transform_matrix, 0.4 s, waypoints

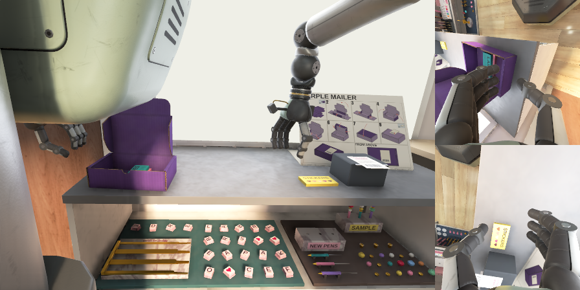R 503 -418 833, -2 6 -100, 94 34 1, 71, tips 0 -45 145, 23 44 146, 0 44 146, -23 43 146. L 465 209 832, 1 -60 -80, -1 80 -60, 31, tips 0 25 145, 23 -23 146, 0 -23 146, -23 -23 146. Base. Camera -163 -166 1029, 96 -4 -28, -4 -100 4
right matrix: -0.342 0.939 -0.015 0.503 0.938 0.343 0.059 -0.418 0.061 0.006 -0.998 0.833; gripper: 0.071; thumb: 0.000 -0.045 0.145; index: 0.023 0.044 0.146; middle: 0.000 0.044 0.146; ring: -0.023 0.043 0.146
left matrix: -1.000 -0.009 0.005 0.465 -0.010 0.799 -0.601 0.209 0.001 -0.601 -0.799 0.832; gripper: 0.031; thumb: 0.000 0.025 0.145; index: 0.023 -0.023 0.146; middle: 0.000 -0.023 0.146; ring: -0.023 -0.023 0.146
base: 0.000 0.000 0.000

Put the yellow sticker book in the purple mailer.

right matrix: -0.083 0.996 -0.013 0.502 0.991 0.084 0.108 -0.513 0.109 -0.004 -0.994 0.820; index: 0.023 0.043 0.146
left matrix: -1.000 -0.009 0.005 0.465 -0.010 0.798 -0.602 0.209 0.002 -0.602 -0.798 0.832; ring: -0.023 -0.023 0.147
